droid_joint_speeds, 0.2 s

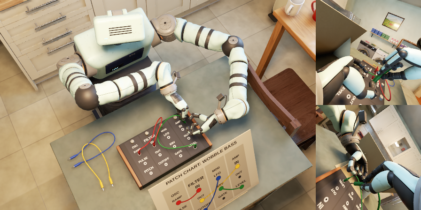R joints 140 36 -89 106 95 -105 126, 538 58 178, 40 -13 -91, 91 15 38, 0, tips 12 30 105, 14 45 106, 5 37 54. L joints 100 63 -76 78 -30 73 156, 558 72 156, -70 -65 -30, -68 73 2, 15, tips 14 -20 91, 14 -59 91, 5 -36 62. Torso joints 124. Base. Camera 988 -278 1414, -40 21 -89, 49 87 -2

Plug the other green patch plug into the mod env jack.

[-0.03, 0.01, -0.01, -0.19, 0.20, -0.03, -0.38, 1.00, 0.000, 0.000, 0.000, 0.000, 0.000, 0.000, 0.000, 0.000, 0.000, -0.15, -0.19, 0.12, -0.45, 0.11, 0.11, -0.28, 0.82, 0.000, 0.000, 0.000, 0.000, 0.000, 0.000, 0.000, 0.000, 0.000, 0.000, 0.000, 0.000, 0.00]
